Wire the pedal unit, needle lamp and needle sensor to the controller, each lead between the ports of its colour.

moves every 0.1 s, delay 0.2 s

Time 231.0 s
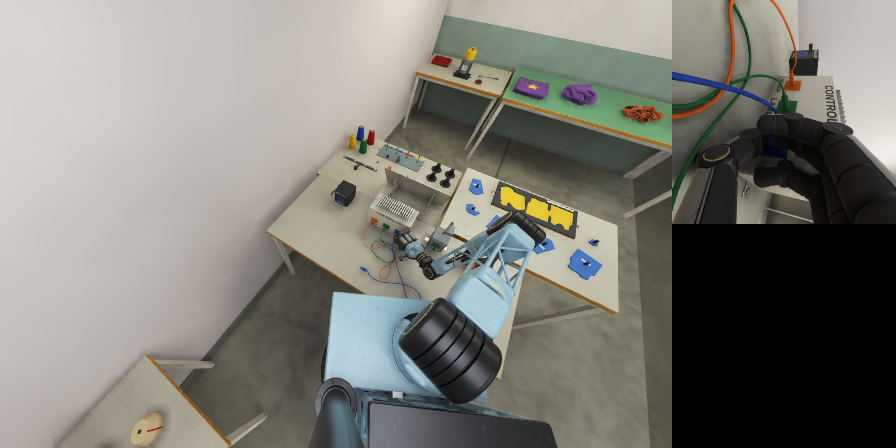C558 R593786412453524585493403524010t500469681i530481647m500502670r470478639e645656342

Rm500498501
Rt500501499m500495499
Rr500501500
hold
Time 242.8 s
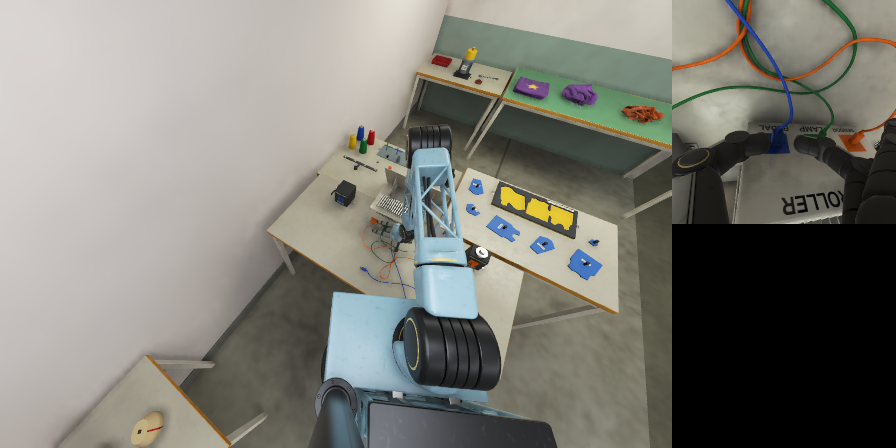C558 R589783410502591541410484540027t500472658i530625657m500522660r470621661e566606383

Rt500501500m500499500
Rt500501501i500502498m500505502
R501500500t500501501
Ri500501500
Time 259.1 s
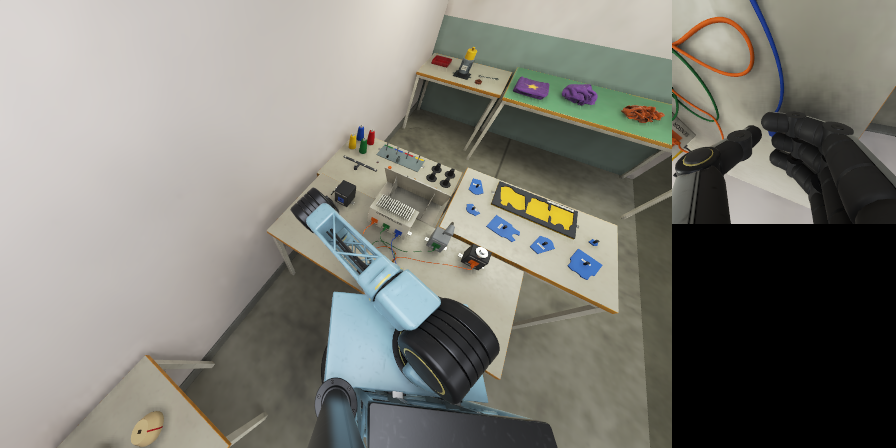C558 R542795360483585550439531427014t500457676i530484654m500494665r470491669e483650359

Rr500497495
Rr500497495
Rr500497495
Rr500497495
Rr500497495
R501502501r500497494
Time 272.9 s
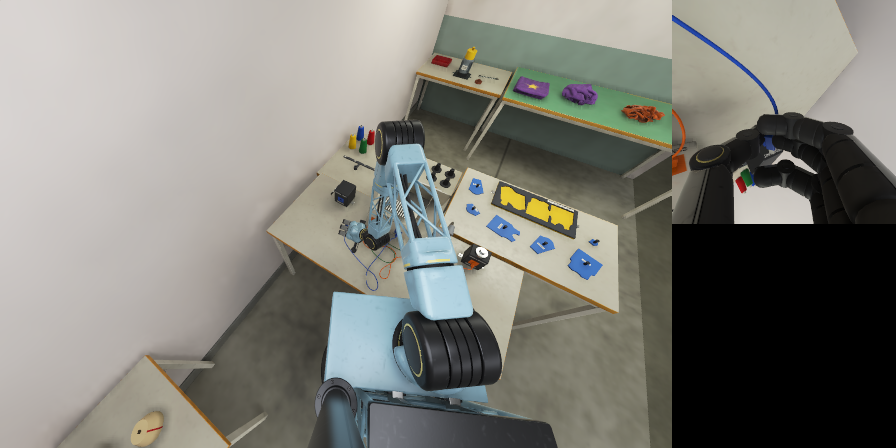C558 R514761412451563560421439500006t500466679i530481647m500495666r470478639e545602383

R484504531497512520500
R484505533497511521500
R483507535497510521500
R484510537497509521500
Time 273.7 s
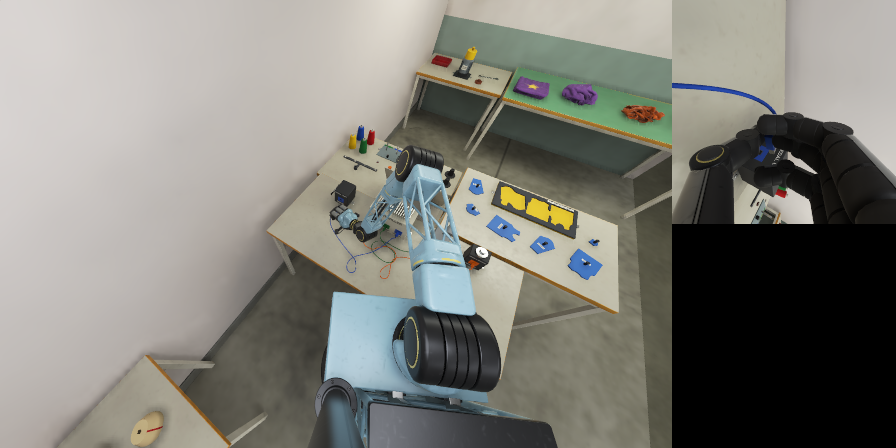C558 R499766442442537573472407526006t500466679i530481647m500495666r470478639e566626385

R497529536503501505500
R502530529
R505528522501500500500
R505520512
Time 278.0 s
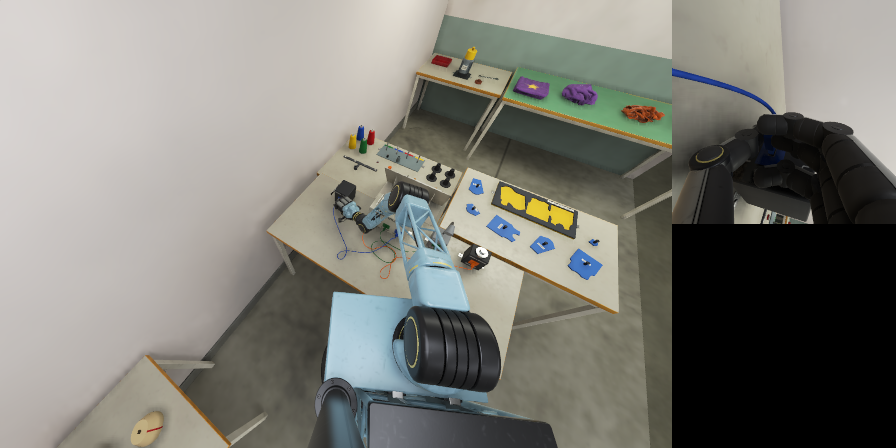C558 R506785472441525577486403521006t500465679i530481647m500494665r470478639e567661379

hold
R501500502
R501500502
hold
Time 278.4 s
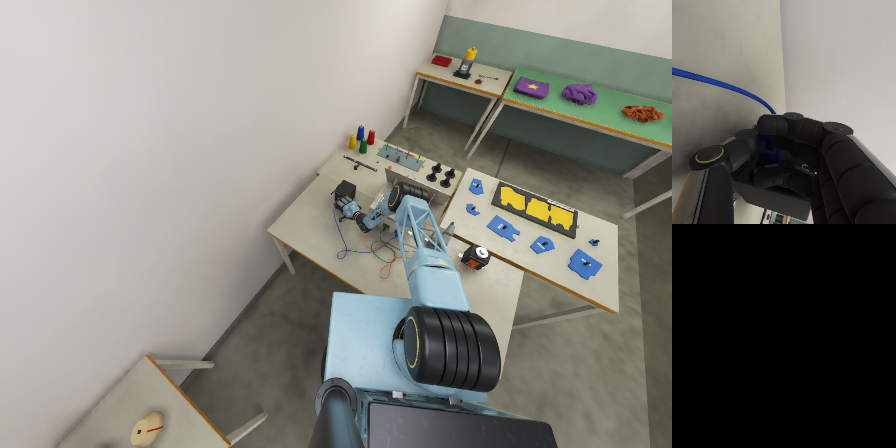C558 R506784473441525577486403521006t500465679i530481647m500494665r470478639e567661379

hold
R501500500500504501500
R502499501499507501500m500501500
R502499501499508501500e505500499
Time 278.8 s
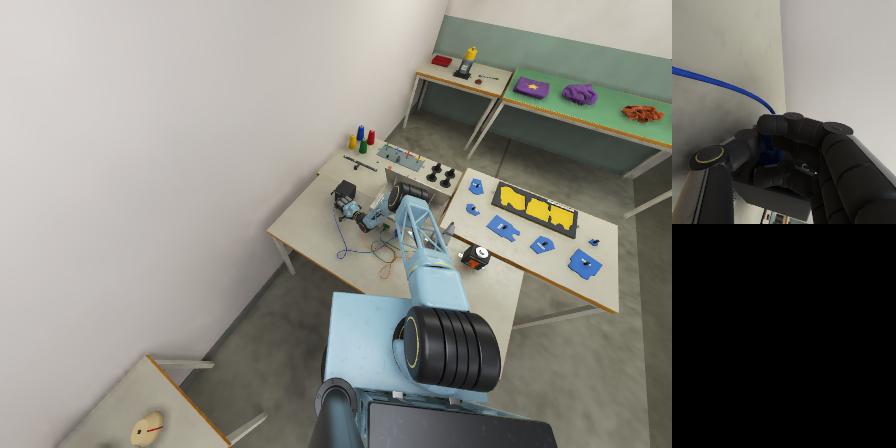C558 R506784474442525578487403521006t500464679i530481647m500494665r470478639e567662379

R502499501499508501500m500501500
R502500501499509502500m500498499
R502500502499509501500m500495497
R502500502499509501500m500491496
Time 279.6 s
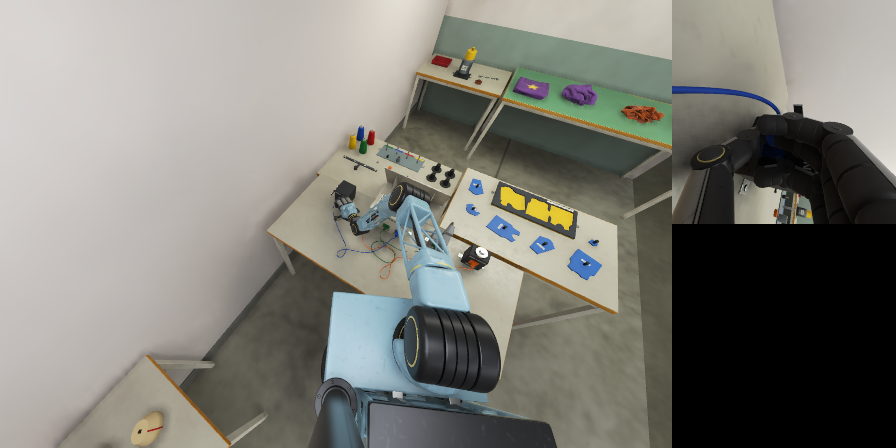C558 R508785475459526588496404527006t500467679i530481647m500496667r470478639e568662379

Rm500494496
Rm500491494
Rm500489493
Rm500487492
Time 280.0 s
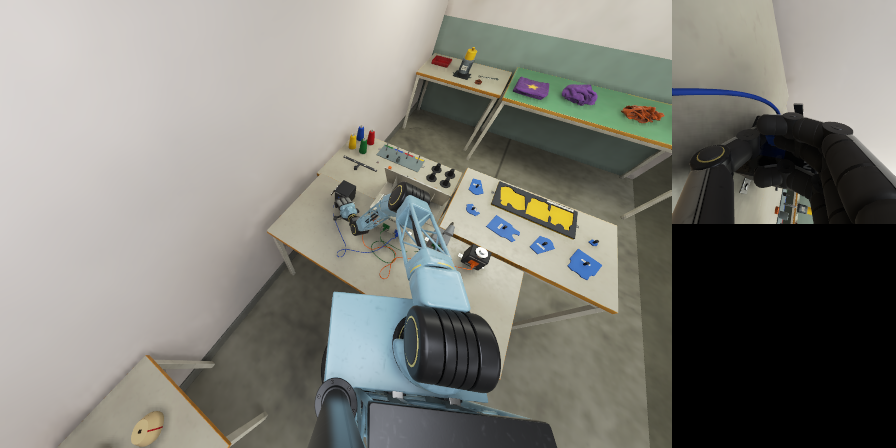C558 R508785474460526588496404527007t500467678i530481647m500497667r470478639e568662379

Rm500486491
R500501500
R500502500500501500500
hold
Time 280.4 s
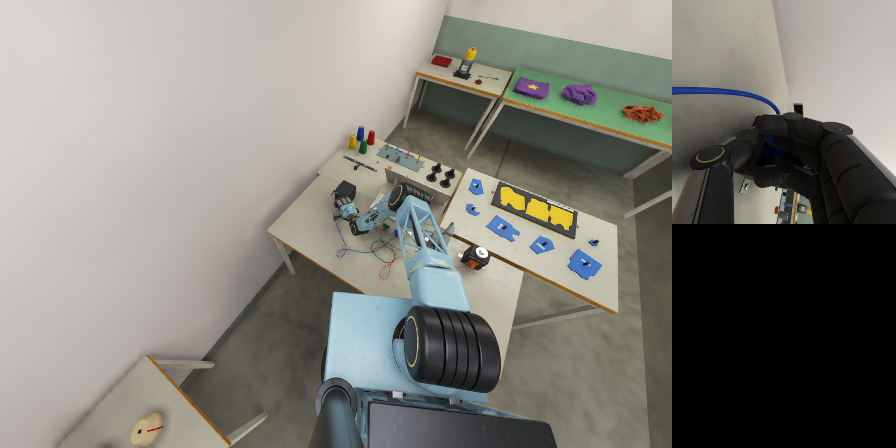C558 R508785475460526588496404527006t500466679i530481647m500496666r470478639e568662379

R501502501500502500500m500498500
R502502501500503500500m500497499
R502501501499503501500
R501500502m500493497
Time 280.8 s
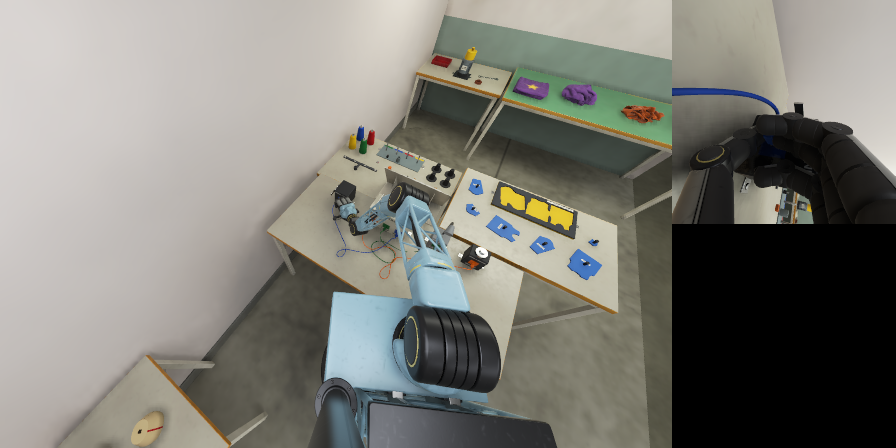C558 R508786475463526589497404527007t500467678i530481646m500497667r470478639e567663378

R501500502500501500500m500491495
Rm500489494
Rm500497498
Rm500495497
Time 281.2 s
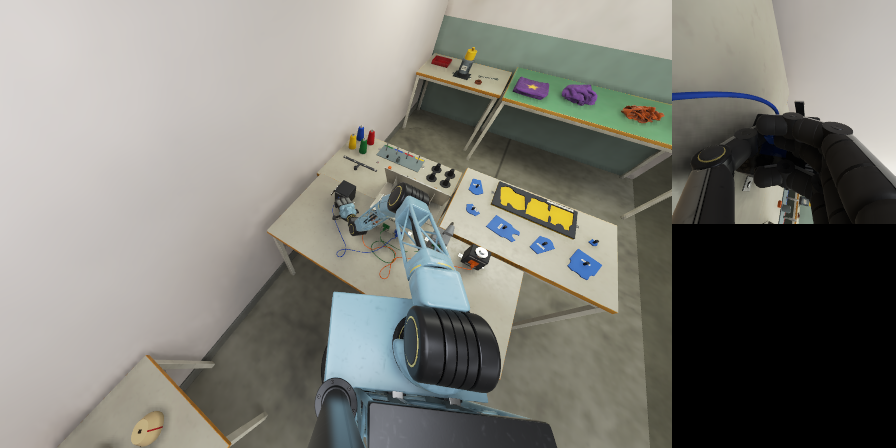C558 R508786475464526590498404527007t500467679i530481646m500497667r470478639e567663379

Rt500499500m500506505
Rt500499500m500508506
Rm500511506
Rm500510506r500500501
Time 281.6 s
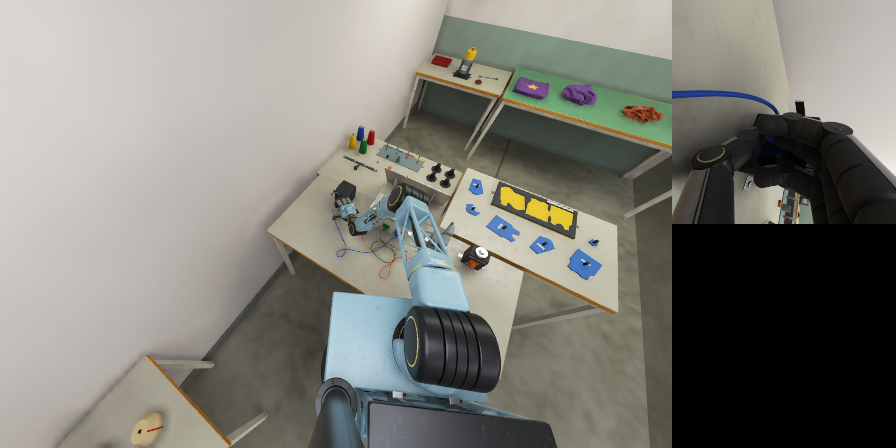C558 R508786475464526590498404527010t500467679i530481647m500500669r470478638e567663378

Rt500501500m500505504
Rm500500502r500501502
Rr500502503
Rm500497499
Rr500502503
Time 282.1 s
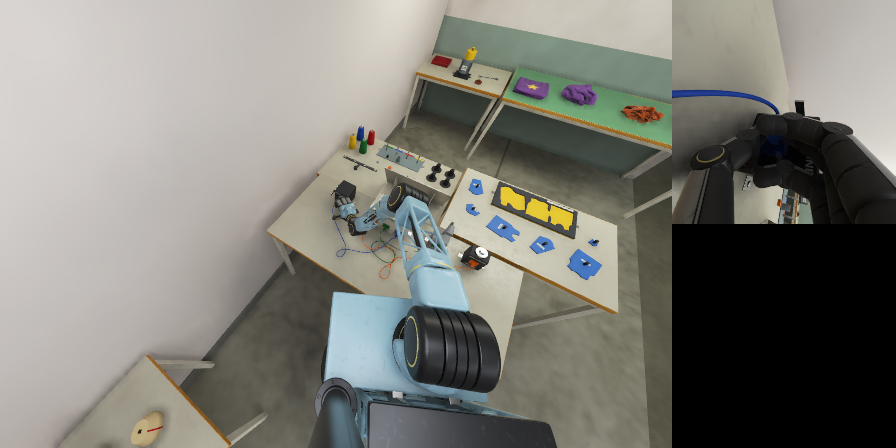C558 R508786475465526590497404527020t500466679i530481647m500510676r470477638e567663378

Rr500502503
hold
Rr500503502
Rr500503501
Rr500502500
R498500500500496500500
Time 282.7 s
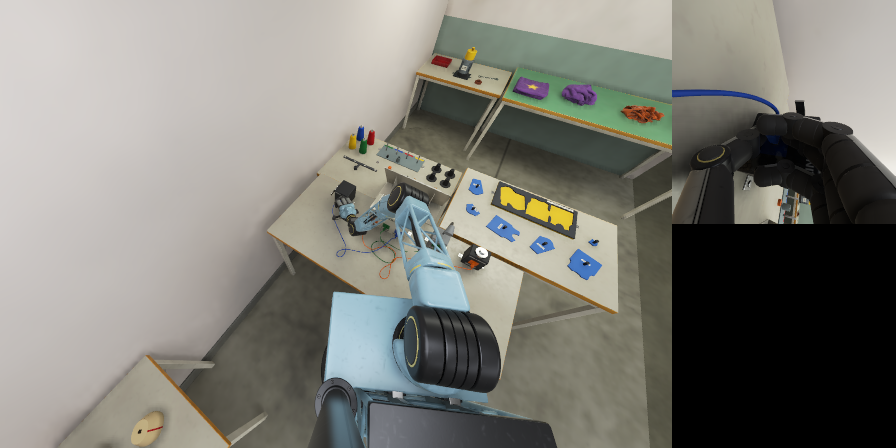C558 R508786475465526590498404527017t500466679i530481647m500507675r470478639e567663378

R497500498501493499500
R496501496501492499500r500500501
R495501495501492500500r500499501
R495501495501492499500r500499500
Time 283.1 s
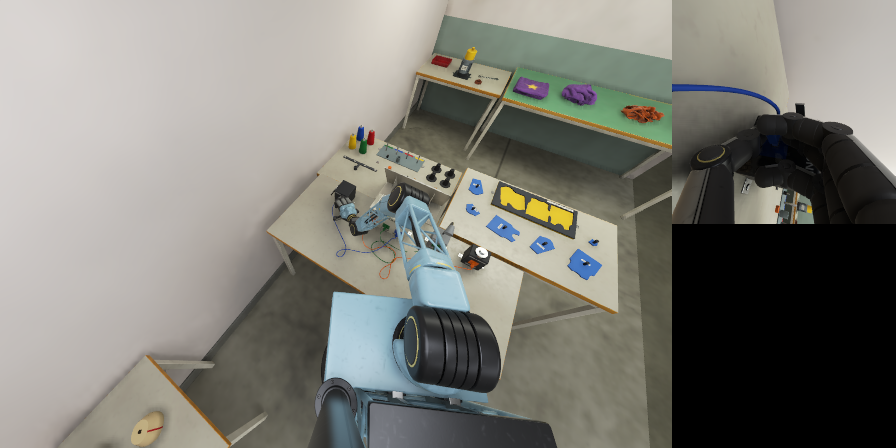C558 R507786474459526587495404526017t500467679i530481647m500507675r470479639e567663378

R495500495501492499500m500501500
R495500495501492499500m500501501
R496501496501492500500
R497500498500495500500
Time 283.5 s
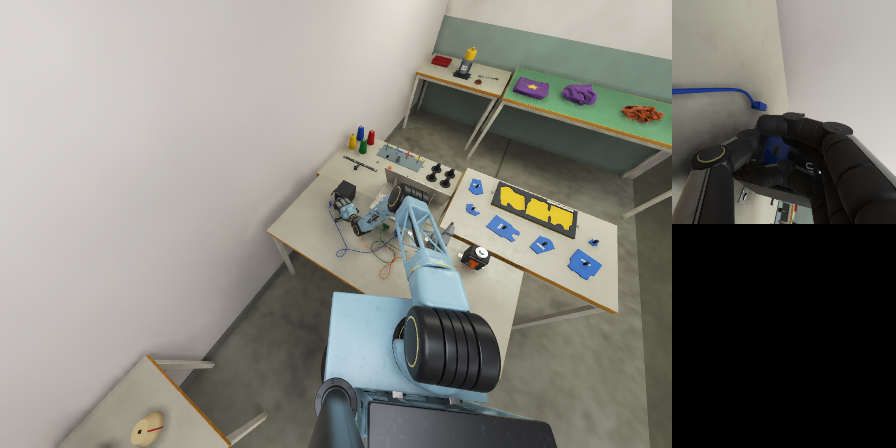C558 R505786472450525583491403524017t500467679i530481647m500507675r470479639e567663378

hold
hold
R500499498
R495492491499500499500
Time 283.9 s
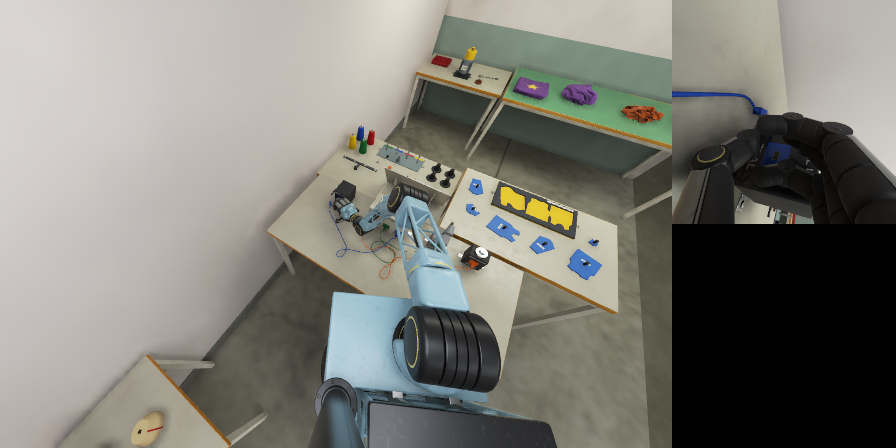C558 R504786472446525580490403523018t500467679i530481647m500508676r470479639e567663378

R489485484498501496500
R487479484495501488500e500457512
R488479487492501481500
R490479492491501478500
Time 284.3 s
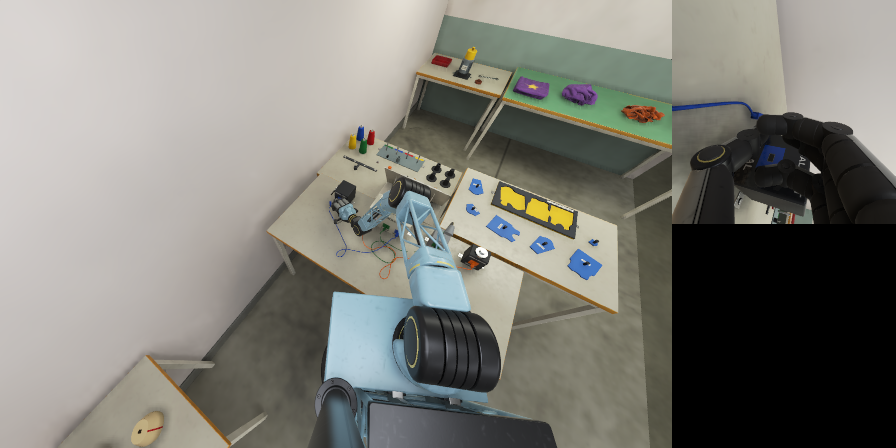C558 R501781466449532580482405527018t500467679i530481647m500508676r470478639e567652381

R490481493491499476500
R491482495491498475500
R493482497491498475500
R493483498491498476500
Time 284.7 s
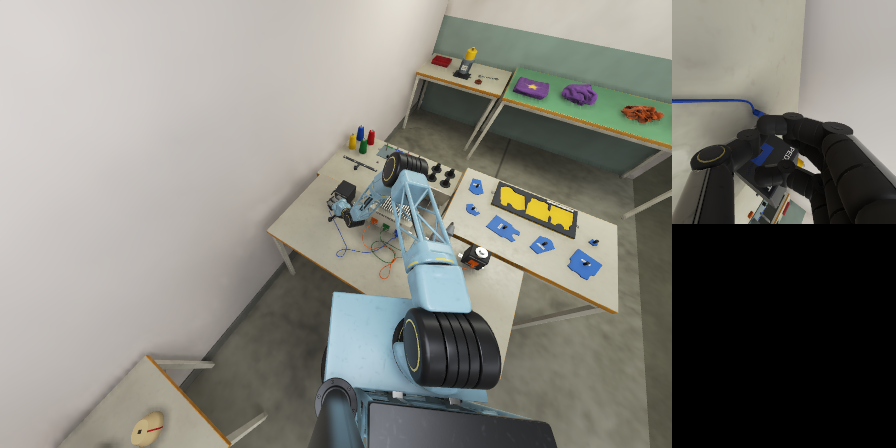C558 R498774463463556574453420537018t500467679i530481647m500508676r470478639e552626385

R493484499491498478500
R494486500491498479500
R495487501492497481500
R494487502492497482500
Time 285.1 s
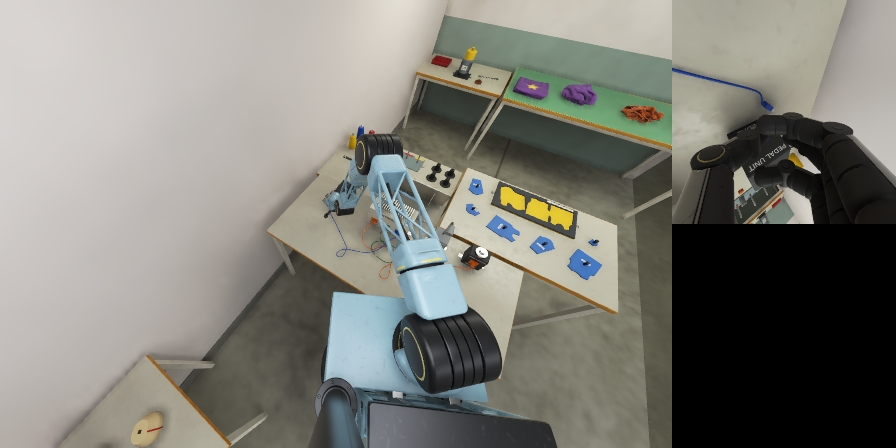C558 R496768462480573565429443543018t500467679i530481647m500508676r470478639e526609380

R494487502492496481500
R493485502491494480500
R492482504491492479500
R491480505490490479500
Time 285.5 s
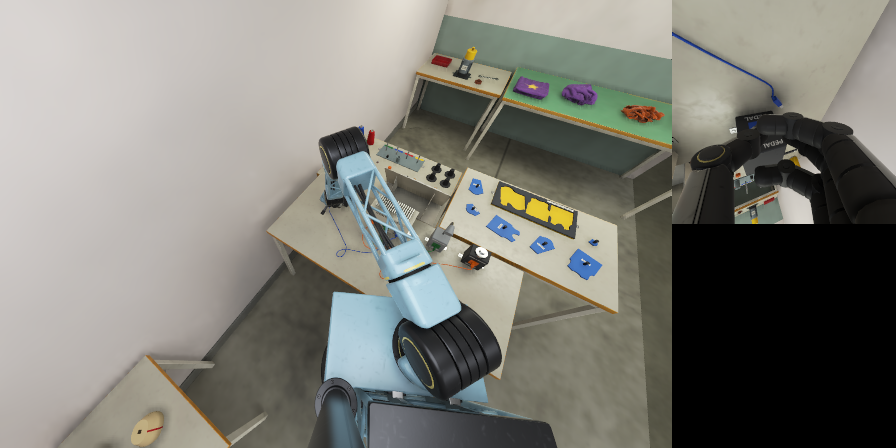C558 R494763462496583555415469542018t500467679i530481647m500508676r470478639e501603370

R490479506490489479500e447511468
R490479508489489479500
R487480510488489480500
R488480512487488480500
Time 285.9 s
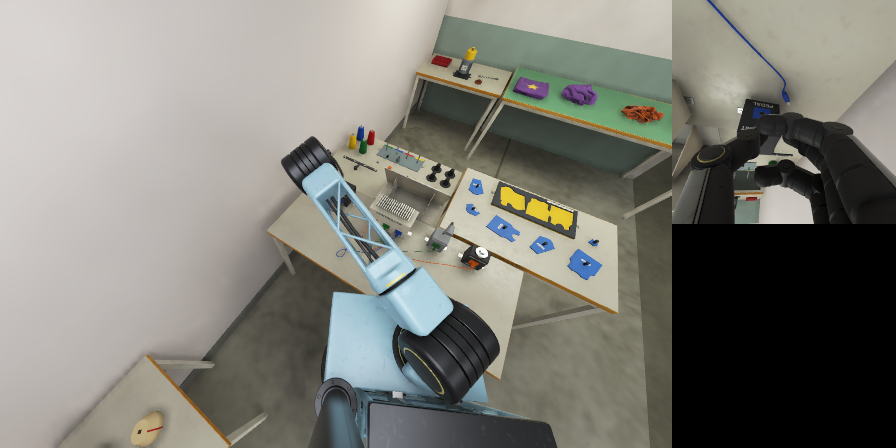C558 R491756464511589545405496531018t500467679i530481647m500508676r470478639e485604361

R487480516488488482500
R486480518489489484500
R489485515492492489500
R495493507
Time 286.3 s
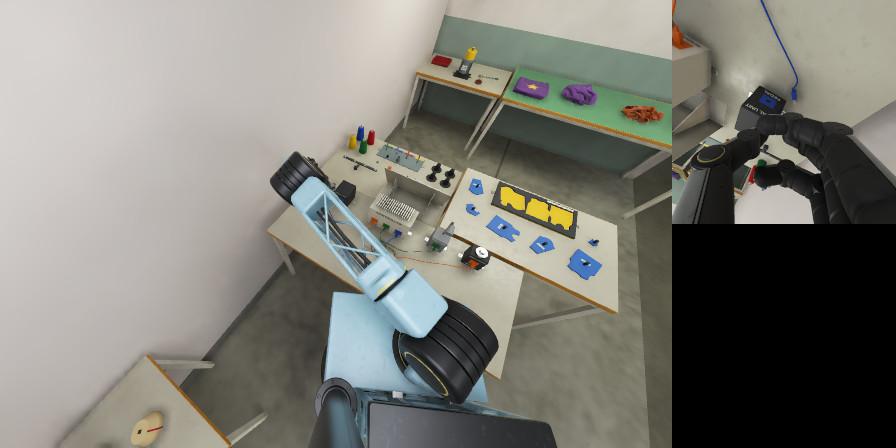C558 R486747469528590532404526513018t500467679i530481647m500508676r470478639e477612356

hold
hold
Rt500501499m500498499
Rt500490497m500490494
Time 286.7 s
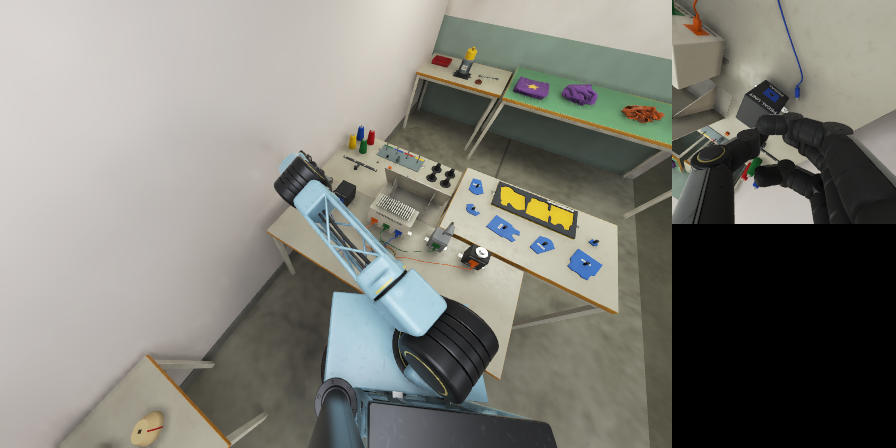C558 R484744471533590529406533506018t500467679i530481647m500508676r470478639e478617358

Rt500490497
Rm500492494
Rm500495495
Rm500496495
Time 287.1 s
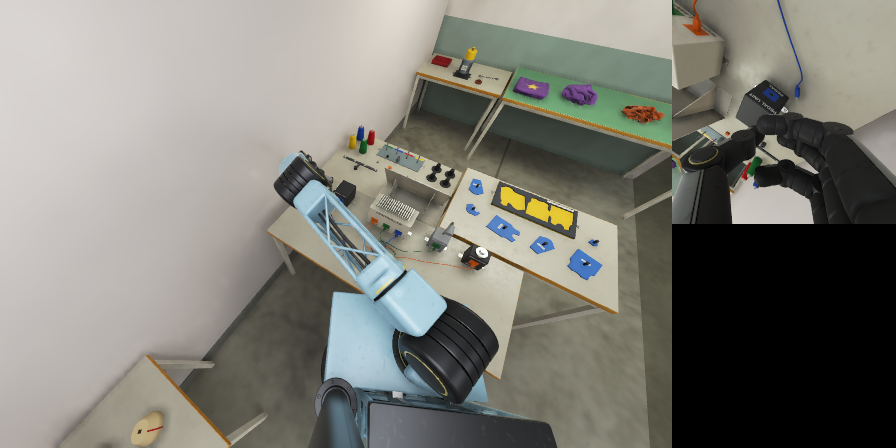C558 R484744471533590529406533506017t500459676i530481647m500499671r470478639e478617358

Rm500497496
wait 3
R500501500
R500505500e499507500
R500512500e499514499
R501519500e499520499
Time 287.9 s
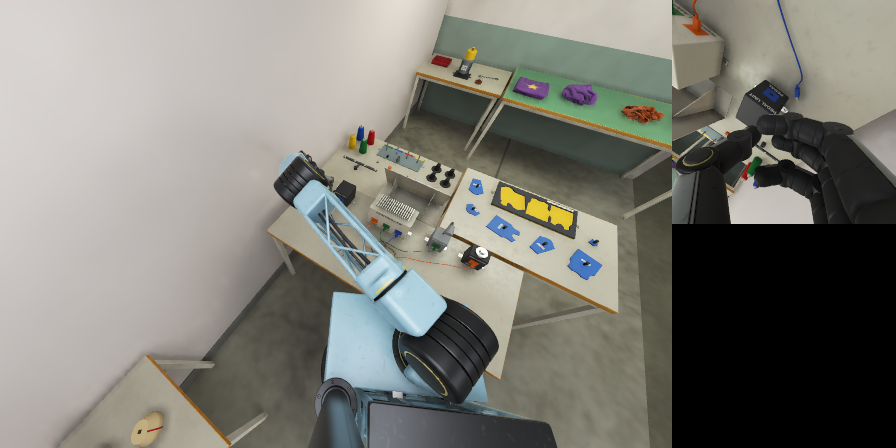C558 R484745471533590529406533506014t500457676i530481647m500495665r470478639e478617358

R501524500e500524500
R500528500e501527501
R500527500e500527500
R500525500e500525500
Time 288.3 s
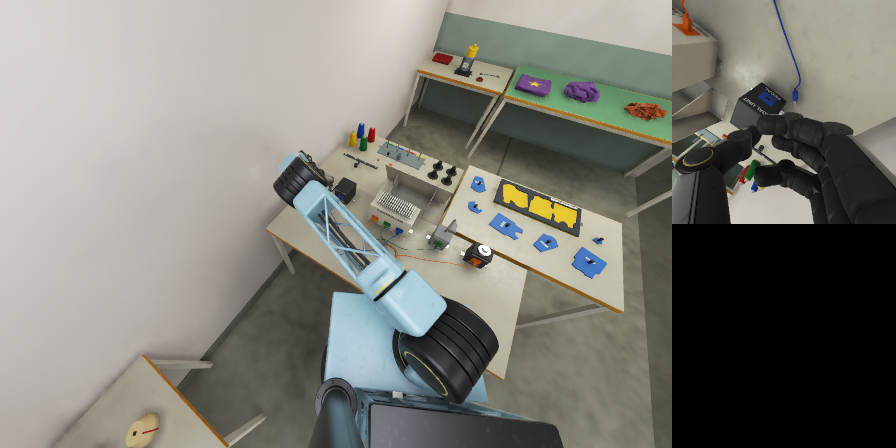C558 R484744471533590529406533506014t500457676i530481647m500495665r470478639e478617357

R500524500e500524500
R501520499e500520500
R501520500e500520500
R500521500e500522500
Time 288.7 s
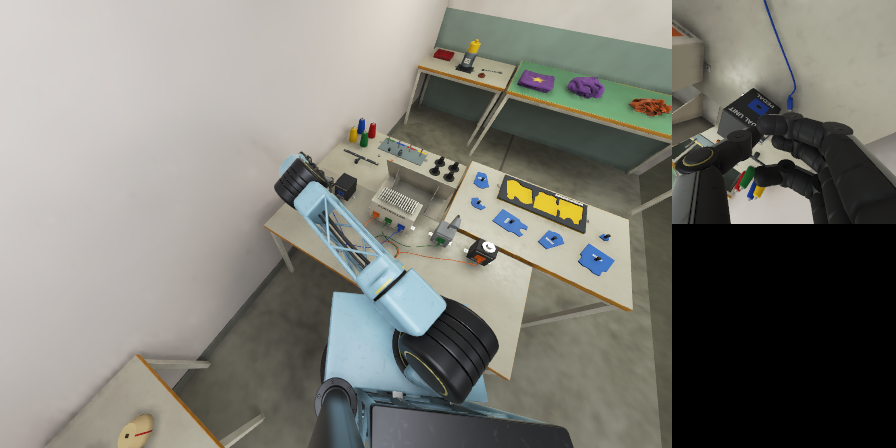C558 R484747471533590529406533506014t500457676i530481647m500495665r470478639e478620358

R500522500e500523500
R500522500e500522500
R501522499e500522500
R501520500e500520500
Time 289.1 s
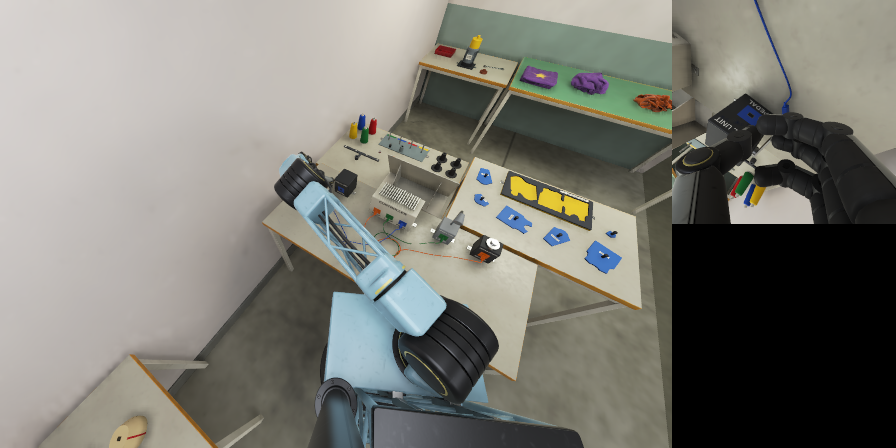C558 R484746471533590529406533506014t500457676i530481647m500495665r470478639e478619357

R500515500e500516500
R500509500e499511499
Re499505499
hold
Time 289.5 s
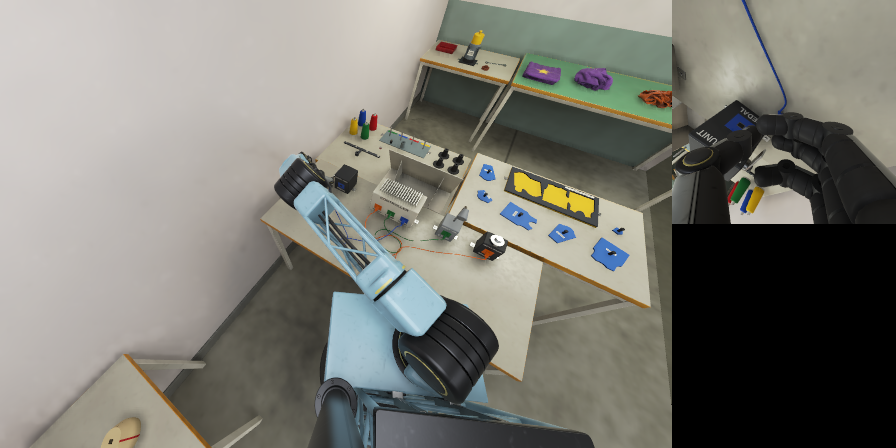C558 R484746471533590529406533506014t500457676i530481647m500495665r470478639e478618357

hold
hold
hold
R503510501
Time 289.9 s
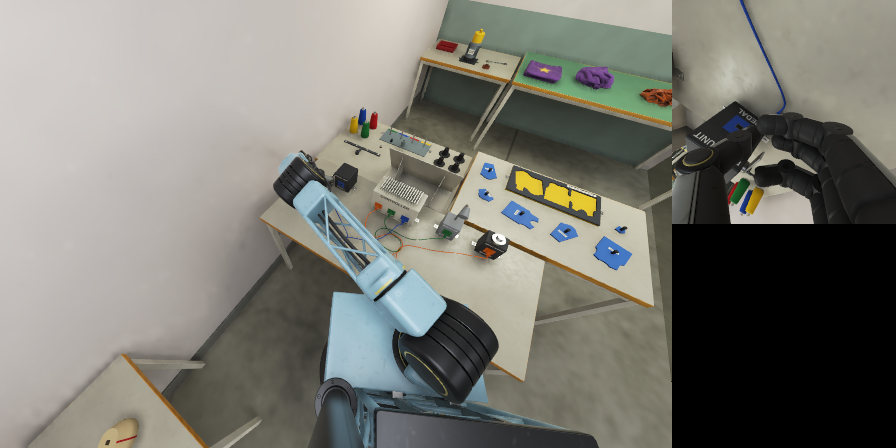C558 R484744471533590529406533506014t500457676i530481647m500495665r470478639e477617357

R506520502
R509528504
R509527505
R508524505
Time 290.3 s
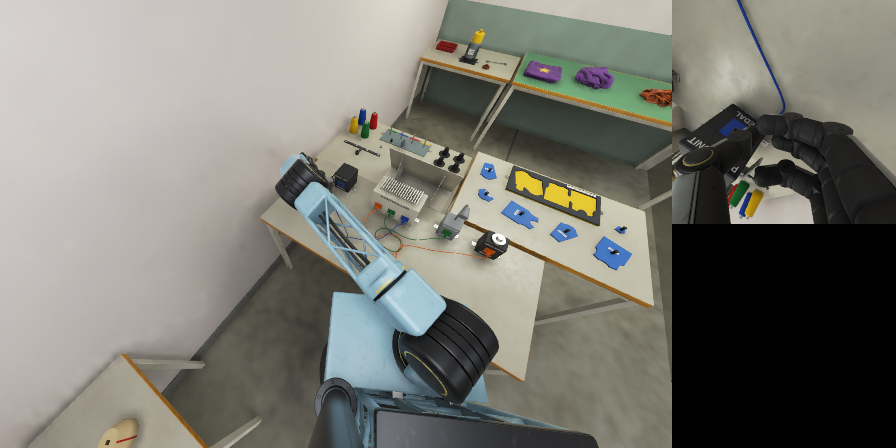C558 R485748472533590529406533506014t500457676i530481647m500495665r470478639e478620358

R504519505
R502511503
hold
hold
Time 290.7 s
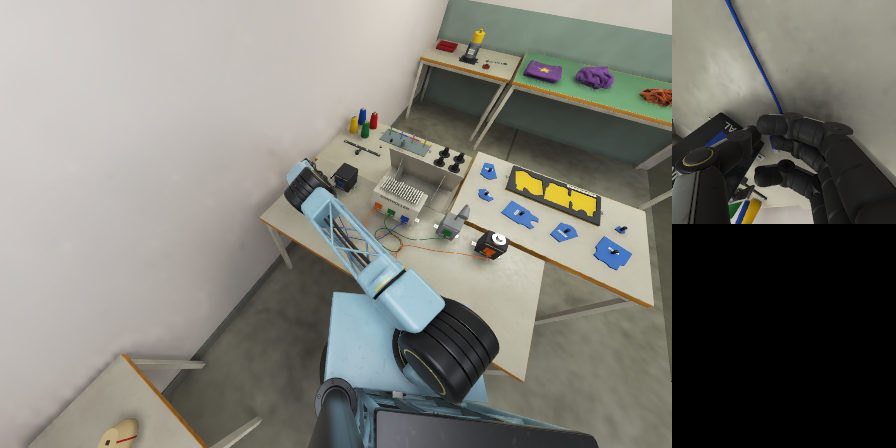C558 R488759474533590528406533506014t500457676i530481647m500495665r470478639e483631361

hold
R501501505500496500500
R501502510500493500500
R501504511500495500500
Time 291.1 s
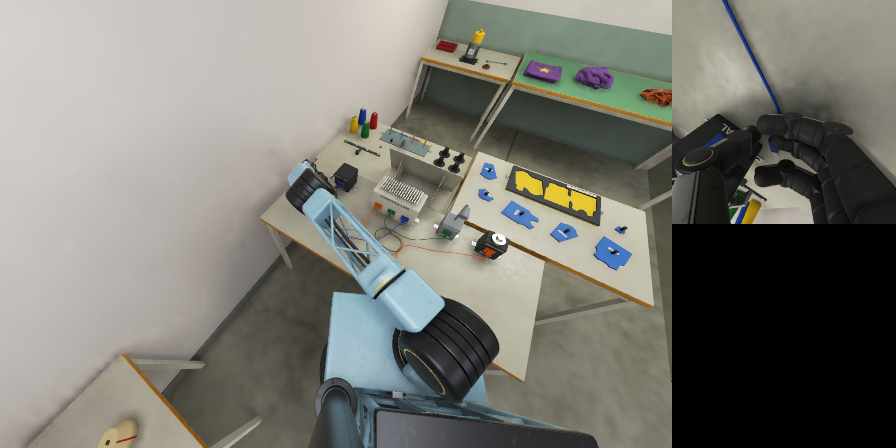C558 R488759474533590529406533506014t500457676i530481647m500495665r470478639e483631361

R500506508500498500500
R500506505
R500505503
R500504501
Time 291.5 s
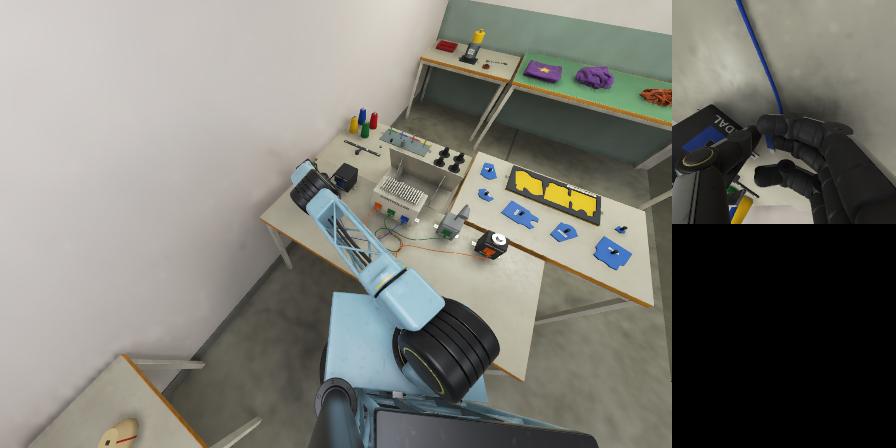C558 R488761478531590531406533500014t500457676i530481647m500495665r470478639e486635363

R500503500
R500501500
Rm500500501
Rm500501502
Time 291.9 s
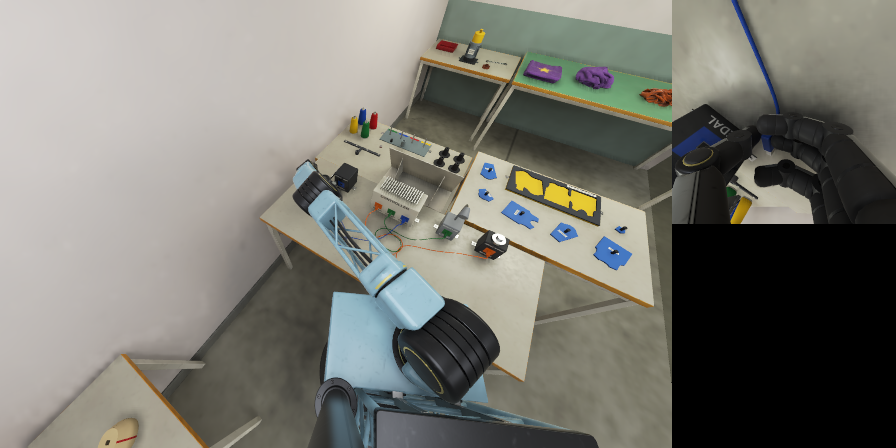C558 R488763479531590531406533500014t500457676i530481647m500494665r470478639e487636364

hold
Rm500502502
R500502500
Rm500503502
hold
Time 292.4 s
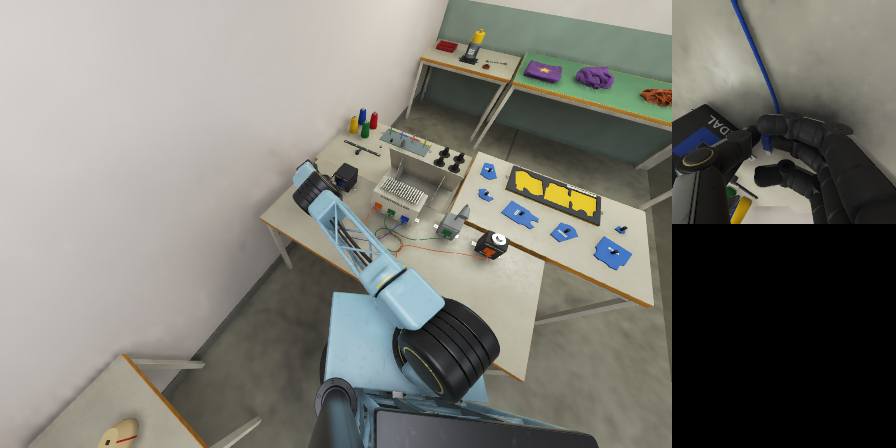C558 R488763479531590531405533500013t500457676i530481647m500494666r470478639e487636364

Rm500505501
Rm500506501
Rm500507502
Rt500502500
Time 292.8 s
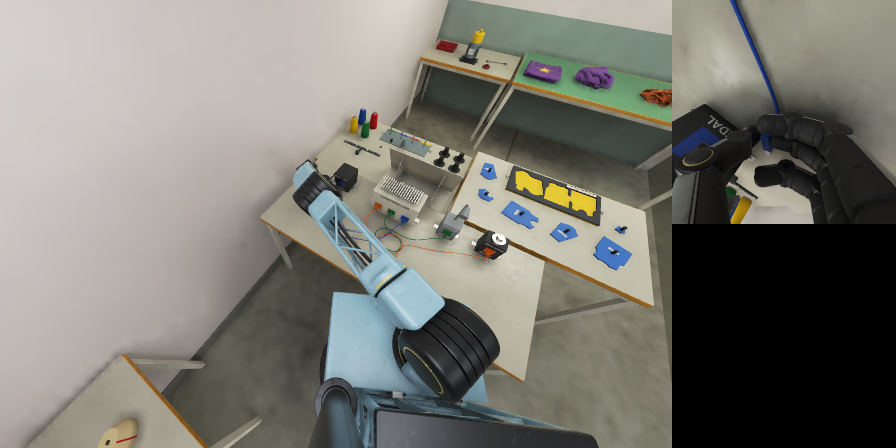C558 R488763479531590531405533500013t500457676i530481647m500494664r470478639e487637364

Rt500524500m500507504
Rt500523501m500506505
Rt500522501m500505506
Rt500524499m500498502
R498507499t500527496m500492498
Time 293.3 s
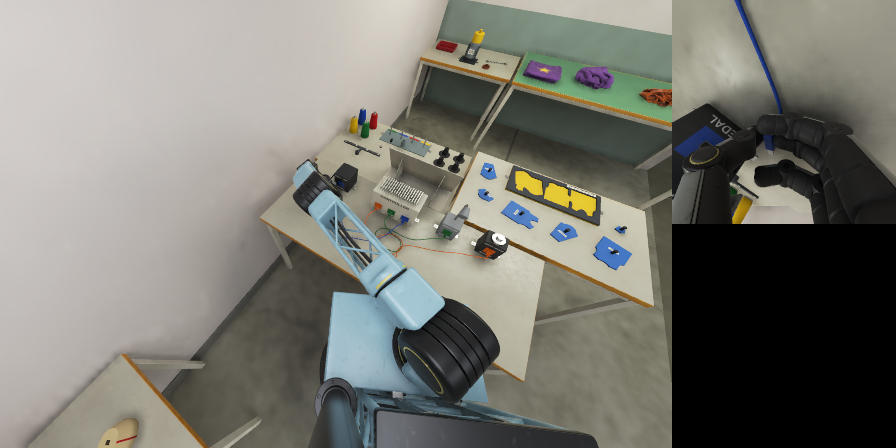C558 R488762480532590531406533500010t500466678i530481647m500499668r470478639e486636364

Rt500527495m500488494
Rt500525494m500483488
Rm500481487
Rm500481487
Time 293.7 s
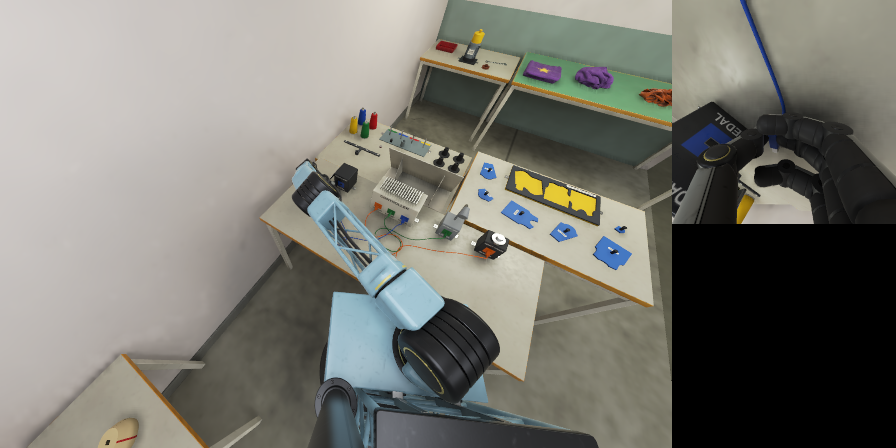C558 R488761480533589531406535500006t500470681i530481647m500500670r470478639e486637364

Rm500481487
Rm500481487
hold
Rm500481487
